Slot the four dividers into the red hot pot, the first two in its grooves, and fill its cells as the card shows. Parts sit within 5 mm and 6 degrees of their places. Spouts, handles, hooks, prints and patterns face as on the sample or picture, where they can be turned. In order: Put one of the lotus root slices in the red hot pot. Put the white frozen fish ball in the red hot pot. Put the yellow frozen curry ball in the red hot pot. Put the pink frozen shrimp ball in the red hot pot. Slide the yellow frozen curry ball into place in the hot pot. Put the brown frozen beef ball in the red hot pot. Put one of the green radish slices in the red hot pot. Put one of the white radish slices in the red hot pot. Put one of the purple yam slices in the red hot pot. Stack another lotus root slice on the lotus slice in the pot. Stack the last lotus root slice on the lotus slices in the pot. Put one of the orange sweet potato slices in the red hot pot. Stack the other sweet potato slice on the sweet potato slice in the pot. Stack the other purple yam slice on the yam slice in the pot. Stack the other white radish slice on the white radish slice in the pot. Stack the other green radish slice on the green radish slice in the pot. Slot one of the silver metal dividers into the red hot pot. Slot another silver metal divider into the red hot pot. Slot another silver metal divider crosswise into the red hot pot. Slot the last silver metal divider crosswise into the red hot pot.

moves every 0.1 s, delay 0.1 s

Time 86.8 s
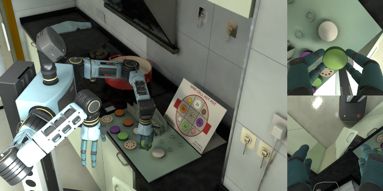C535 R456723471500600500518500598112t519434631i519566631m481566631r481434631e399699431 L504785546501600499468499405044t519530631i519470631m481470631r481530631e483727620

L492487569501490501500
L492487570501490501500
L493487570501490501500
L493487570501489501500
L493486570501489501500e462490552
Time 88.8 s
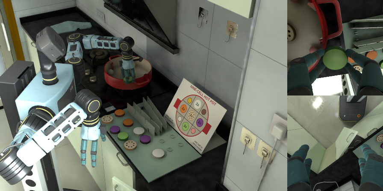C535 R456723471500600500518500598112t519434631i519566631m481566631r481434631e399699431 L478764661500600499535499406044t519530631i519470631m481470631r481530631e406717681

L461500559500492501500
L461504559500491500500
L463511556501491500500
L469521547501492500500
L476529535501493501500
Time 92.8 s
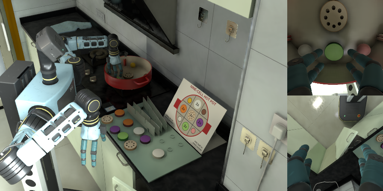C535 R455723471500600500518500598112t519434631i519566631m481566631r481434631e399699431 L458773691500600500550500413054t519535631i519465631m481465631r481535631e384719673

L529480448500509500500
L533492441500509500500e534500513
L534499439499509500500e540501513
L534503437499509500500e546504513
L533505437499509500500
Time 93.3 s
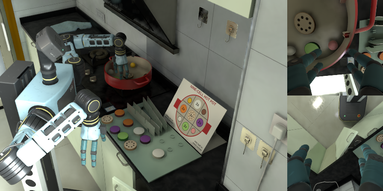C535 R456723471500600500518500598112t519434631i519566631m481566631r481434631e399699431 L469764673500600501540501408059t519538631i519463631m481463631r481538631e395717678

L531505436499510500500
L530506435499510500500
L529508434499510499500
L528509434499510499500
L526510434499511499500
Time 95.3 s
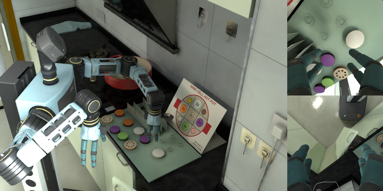C535 R456723471500600500518500598112t519434631i519566631m481566631r481434631e399699431 L515785561499600500482500402059t519538631i519462631m481463631r481538631e482728629

L510523467499505498500
L506520482499504499500
L503513494
L501506499
hold
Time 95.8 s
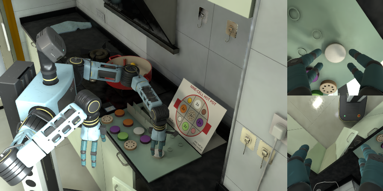C535 R456723471500600500518500598112t519434631i519566631m481566631r481434631e399699431 L519794546499600500475500403059t519538631i519462631m481463631r481538631e483731614

hold
hold
hold
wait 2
L499500503
hold
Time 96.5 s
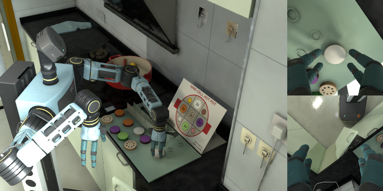C535 R456723471500600500518500598112t519434631i519566631m481566631r481434631e399699431 L519795546500600500475500403059t519538631i519462631m481463631r481538631e483731613

hold
hold
hold
L499505501
L499511500
L499516500
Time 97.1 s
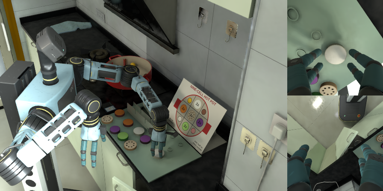C535 R456723471500600500518500598112t519434631i519566631m481566631r481434631e399699431 L519795547500600500475500403059t519538631i519462631m481463631r481538631e483731614

L499516501
L499511501
hold
hold
Lt500495500i500505500m500505500r500495500
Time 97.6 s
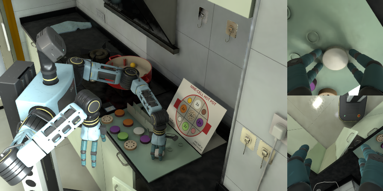C535 R456723471500600500518500598112t519434631i519566631m481566631r481434631e399699431 L519801546500600500475500403059t519538631i519462631m481463631r481538631e483734613

hold
Lt500495500i500505500m500505500r500495500
Lt500495500i500505500m500505500r500495500
Lt500495500i500505500m500505500r500495500
Lt500498500i500505500m500505500r500495500
Li500503500m500503500r500497500
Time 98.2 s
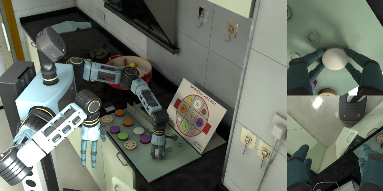C535 R456723471500600500518500598112t519434631i519566631m481566631r481434631e399699431 L519801546500600500475500403046t519531631i519469631m481469631r481531631e483734613

Lt500498499m500504499
L499498501m500503499r500497499
L500493501
L499486502t500498500
L499477505500499499500
L497470511500498499500
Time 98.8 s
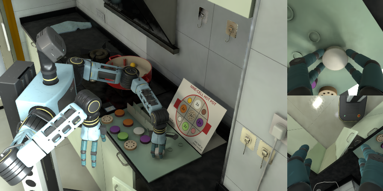C535 R456723471500600500518500598112t519434631i519566631m481566631r481434631e399699431 L519799547500600500475500403046t519531630i519469631m481469631r481531631e483733613

L495468527500496500500e501484528
L491469543500495500500
L488474558500494501500
L487479565500493501500
L487482569500493501500
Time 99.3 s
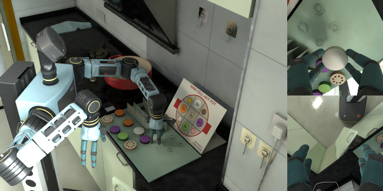C535 R456723471500600501518499598112t519434631i519566631m481566631r481434631e399699431 L517786561501600499482500402046t519531631i519469631m481469631r481531631e482728627

L486483569501492501500e476490558
L486483569501492501500e471490556
L486483569501491501500e466489554
L486483569501491501500
L486483570501490501500
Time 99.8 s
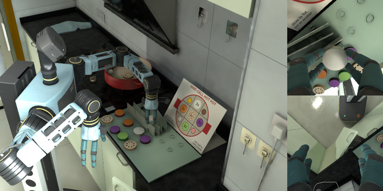C535 R456723471500600500518500598112t519434631i519566631m481566631r481434631e399699431 L511780587501600499492499400046t519531631i519469631m481469631r481531631e471724653

L486483569501490501500
L486483569500490501500
L486483569500490501500
L486483569500490501500
L486484569501490500500
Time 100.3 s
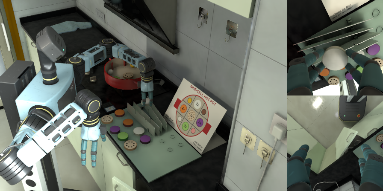C535 R456723471500600500518500598112t519434631i519566631m481566631r481434631e399699431 L506772616500600499506499400046t519531631i519469631m481469631r481531631e452721671

L486484569501490500500
L486485570501490500500
L486487570501490501500
L486490570501490501500
L486492570501490501500e466500507
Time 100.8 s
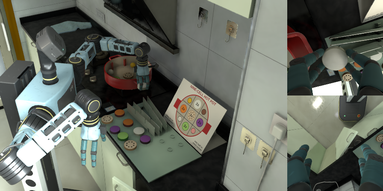C535 R456723471500600500518500598112t519434631i519566631m481566631r481434631e399699431 L500766648500600499522499403046t519531631i519469631m481469631r481531631e431718679

L486494570501490500500e469501505
L485496570501490500500e474503503
L485497570501491500500
L485499570501491500500
L486500570501491500500
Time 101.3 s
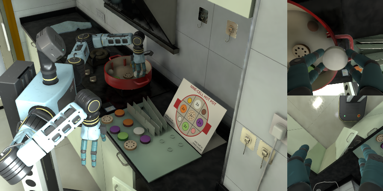C535 R456723471500600500518500598112t519434631i519566631m481566631r481434631e399699431 L494764678500600499536499407046t519531631i519469631m481469631r481531631e418718681

L488502570501491500500
L493508569501491500500
L500515566501492500500
L510524557501493500500
L517528545501494500500
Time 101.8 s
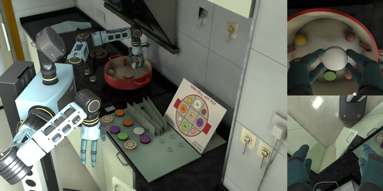C535 R456723471500600500518500598112t519434631i519566631m481566631r481434631e399699431 L491767707500600499547499412046t519531631i519469631m481469631r481531631e418718681

L518526529502495500500
L514519517
L508510507
hold
L500500500
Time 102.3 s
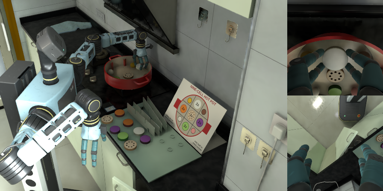C535 R456723472500600500518500598112t519434631i519566631m481566631r481434631e399700431 L497776717500600499552500415046t519531631i519469631m481469631r481531631e430719680

hold
hold
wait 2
L499499498
L498499497
hold
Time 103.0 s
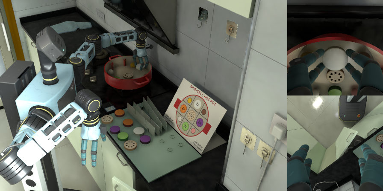C535 R456723472500600500518500598112t519434631i519566631m481566631r481434631e399699431 L497776717500600500552500415046t519531631i519469631m481469631r481531631e430719680

hold
L499498499
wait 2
L499504499
L499511500
L499518500
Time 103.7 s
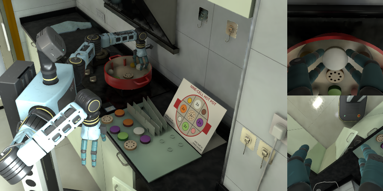C535 R456723472500600500518500598112t519434631i519566631m481566631r481434631e399699431 L497776717500600500552500415046t519531631i519469631m481469631r481531631e430719680

L499520500
L499518500
L499514500t500499500r500498500
L498508499i500501500m500501500r500499500
Lt500501500i500499500m500499500r500501500
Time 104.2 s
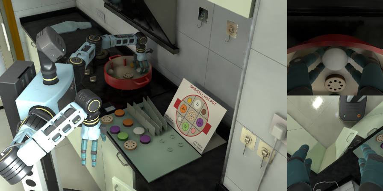C535 R456723472500600500518500598112t519434631i519566631m481566631r481434631e399699431 L497784717500600500552500415046t519531631i519469631m481469631r481531631e431720680

Lt500503500i500496500m500496500r500503500
Lt500505500i500495500m500495500r500505500
Lm500496500r500504500
Lm500498500
hold
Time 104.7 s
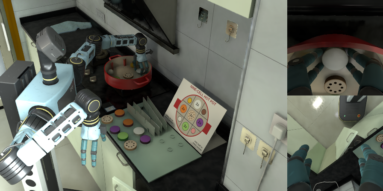C535 R456723471500600500518500598112t519434631i519566631m481566631r481434631e399699431 L497785717500600500552500415054t519535631i519465631m481465631r481535631e431720680

L499498499
L499493499
L498486499
L494476497500502500500
L488467493500505500500
L481458485500510500500
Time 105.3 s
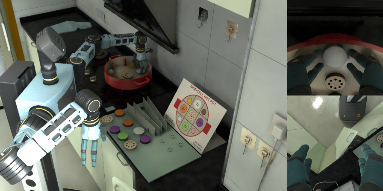C535 R456723472500600500518500598112t519434631i519566631m481566631r481434631e399699431 L497781717500600500552500414056t519536631i519464631m481464631r481536631e430719680

L476454478500515500500i500501500r500499500e466496505
L478458466500519500500e467499503
L484468455499521500500t500499500
L493481445499522501500
L500491438499523501500
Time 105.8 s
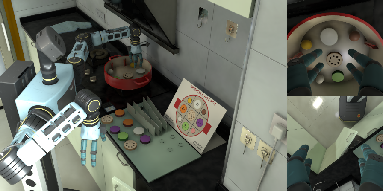C535 R455723472500600500518500598112t519434631i519566631m481566631r481434631e399699431 L490766708501600501535500406056t519536631i519464631m481464631r481536631e417718681

L504496436499523501500
L505499436499524500500
L505499438499523500500
L505500439499523500500
L505500441499523501500
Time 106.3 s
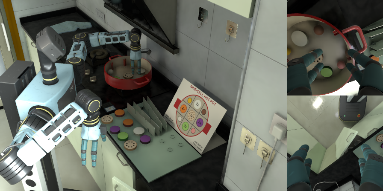C535 R456723471500600500518500598112t519434631i519566631m481566631r481434631e399699431 L491762681501600501499501400055t519535631i519464631m481464631r481536631e414717681

L506501442499524501500
L505501443499524500500
L505502443499524500500
L505502444499523500500
L505502445499523500500
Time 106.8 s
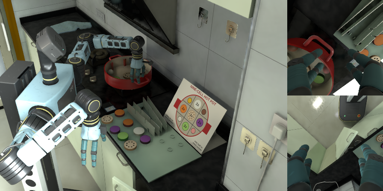C535 R456723471500600500518500598112t519434631i519566631m481566631r481434631e399699431 L493763659500600501469501405055t519535631i519464631m481464631r481536631e421717681

L505503446499523500500
L505503446499523500500
L504504446499523500500
L504504446499523500500
Re501500500 L504504446499523500500e539501485
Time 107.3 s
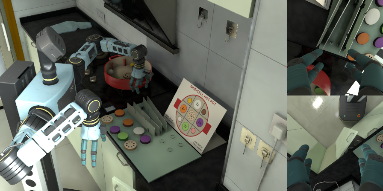C535 R456723471500600500518500598112t519434631i519566631m481566631r481434631e399699431 L496764633500600501436501423055t519535631i519464631m481464631r481536631e435718678

L505504446499523500500e541500481
L505504445499523500500e542500478
L505505444499523500500e543502474
L505505443499523500500e543502470
L505505443500522500500
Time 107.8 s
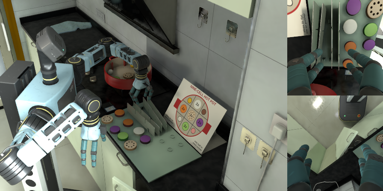C535 R456723471500600500518500598112t519434631i519566631m481566631r481434631e399699431 L499766610500600500414500449055t519535631i519464631m481464631r481536631e453719670

L505505442500522499500
L505507441499523499500
L504513444499523499500
L504521450499523500500
L503533459499523500500
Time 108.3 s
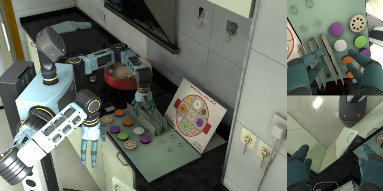C535 R456723471500600500518500598112t519434631i519566631m481566631r481434631e399700431 L501769585500600501402500481055t519535631i519464631m481464631r481536631e470721654

L503544469499522500500e514516474
L501551481499520499500e507518484
L500551492499516499500e503517490
L499542499499511499500
L499529502499507500500
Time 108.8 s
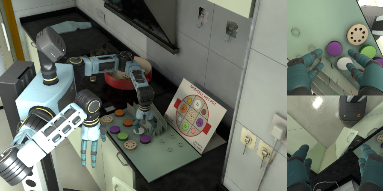C535 R456723471500600500518500598112t519434631i519566631m481566631r481434631e399700431 L503787572500600501401500512055t519535631i519464631m481464631r481535631e476727643

L499515502
hold
hold
L500500501500500499500
hold
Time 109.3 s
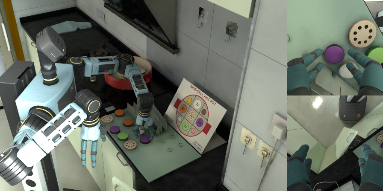C535 R456723471500600500518500598112t519434631i519566631m481566631r481434631e399700431 L503795572500600500402500518055t519535631i519464631m481464631r481535631e476730643

hold
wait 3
L499500502
hold
hold
hold
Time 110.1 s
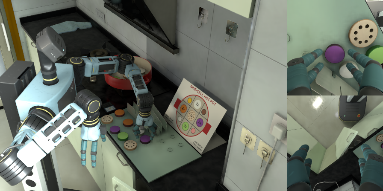C535 R456723471500600500518500598112t519434631i519566631m481566631r481434631e399700431 L503795572500600500402500518055t519535631i519464631m481464631r481535631e476730643

hold
L500500500500498500500
L500501500500496500500
L500503500500494500500
L499504501500492500500
L499507501
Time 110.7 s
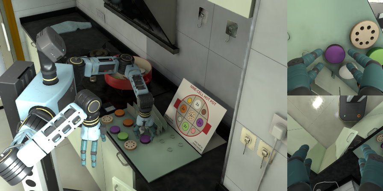C535 R456723471500600500518500598112t519434631i519566631m481566631r481434631e399700431 L503795572500600500401500513055t519535631i519464631m481464631r481535631e476731643

L499510501500496500500
L499513500
L499513500
L499510500
L499505501
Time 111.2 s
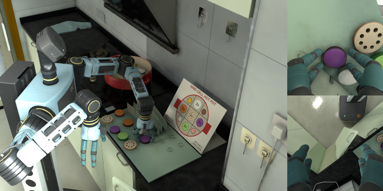C535 R456723471500600500518500598112t519434631i519566631m481566631r481434631e399700431 L503800572500600500400500508055t519535631i519464631m481464631r481535631e476733643

hold
Lt500495500i500505500m500505500r500495500
hold
Lt500495500i500505500m500505500r500495500
Lt500495500i500505500m500505500r500495500
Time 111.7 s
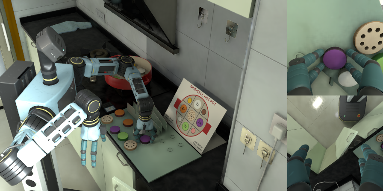C535 R456723471500600500518500598112t519434631i519566631m481566631r481434631e399700431 L503801572500600500400500509048t519532631i519467631m481467631r481533631e476733643

Lt500495500i500505500m500505500r500495500
Lt500495500i500505500m500505500r500495500
Lt500499500m500503500r500497500
Lt500499499i500504499m500504499
L500499501r500497499
L500494501m500503499
L499486501t500498500i500503499
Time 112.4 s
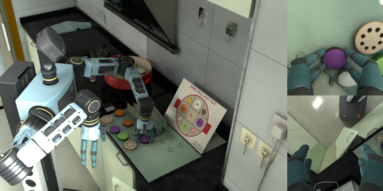C535 R456723471500600500518500598112t519434631i519566631m481566631r481434631e399700431 L503801572500600500400500509041t519528631i519471631m481471631r481529631e476733643

L499472501500498500500
L499460504500497500500
L498449514499495500500e496477514
L496447526499493500500
L494454542499491500500
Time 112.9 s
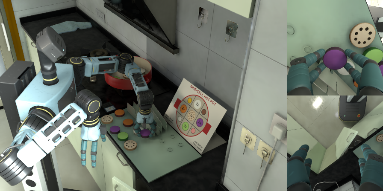C535 R456723471500600500518500598112t519434631i519566631m481566631r481434631e399700431 L503789574500600500400500506041t519528631i519471631m481471631r481529631e475729645

L493464555500491500500
L492475563500491500500
L492482567500491500500
L491486568500490501500
L491487569500490501500
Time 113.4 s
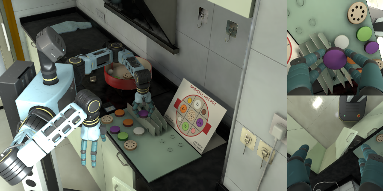C535 R456723471500600500518500598112t519434631i519566631m481566631r481434631e399700431 L500774595501600498400501493041t519528631i519471631m481471631r481529631e462722663

L491487569500490501500
L491487569500490500500
L491488568500490500500
L491488568500489500500
L491489569501489500500
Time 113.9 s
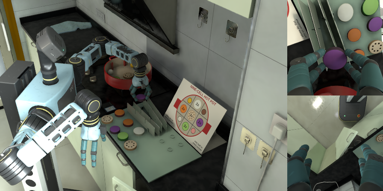C535 R456723471500600500518500598112t519434631i519566631m481566631r481434631e399700431 L497768624502600497402501478041t519528631i519471631m481471631r481529631e440719677

L491490569501490500500
L491491569500490500500e461499508
L491493569500490501500
L491495569500490500500
L490498569500491500500
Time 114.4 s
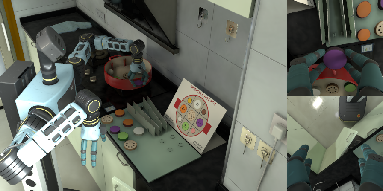C535 R456723471500600500518500598112t519434631i519566631m481566631r481434631e399700431 L494765650502600497406501465041t519528631i519471631m481471631r481529631e421718681

L491502567500491500500
L491509563501492500500
L493521550501492500500
L495530536501493500500e494504501
L496530521501495500500e499504500
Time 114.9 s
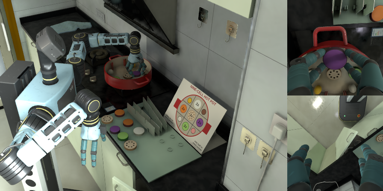C535 R456723471500600500518500598112t519434631i519566631m481566631r481434631e399700431 L490767680502600496412500452041t519528631i519471631m481471631r481529631e413717681

L497524510501497500500
L498514504
hold
hold
hold
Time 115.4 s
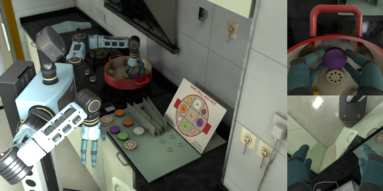C535 R456723471500600500518500598112t519434631i519566631m481566631r481434631e399699431 L489776685502600496415500448041t519528631i519471631m481471631r481529631e412718681

hold
hold
L499499499
L499499498
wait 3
L498504500
L498510500
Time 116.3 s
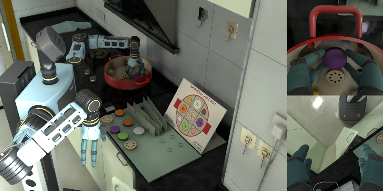C535 R456723471500600500518500598112t519434631i519566631m481566631r481434631e399699431 L489776685502600497415500448041t519528631i519471631m481471631r481529631e412718681

L498517500
L499520500
L499519500
L499514499i500502500m500502500r500498500
L498508499t500499500i500501500m500501500r500499500
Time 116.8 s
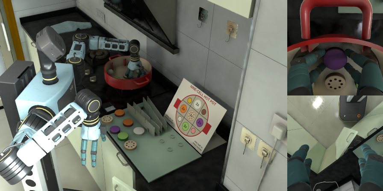C535 R456723471500600500518500598112t519434631i519566631m481566631r481434631e399699431 L489782685502600497415500448041t519528631i519471631m481471631r481529631e412718681

Lt500501500i500499500m500499500r500501500
Lt500503500i500497500m500497500r500503500
Lt500505500i500496500m500496500r500505500
Lm500496500r500504500
Lt500503500m500498500
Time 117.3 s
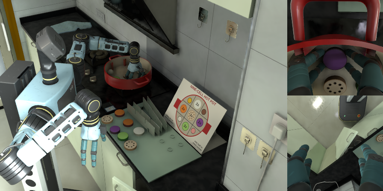C535 R456723471500600500518500598112t519434631i519566631m481566631r481434631e399699431 L489785685502600497415500448047t519531631i519468631m481468631r481532631e412718681

hold
L499498500
L499493500
L499486500
L499472500500499500500
L499460499500498500500
